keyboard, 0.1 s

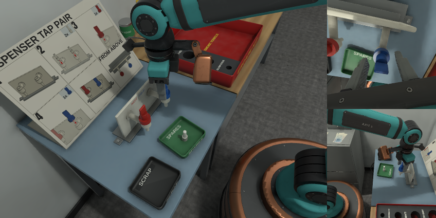R -35 458 440, 0 100 0, 13 0 99, 51. Camera 577, -6 78 62, 100 8 0

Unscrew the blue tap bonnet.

> f2
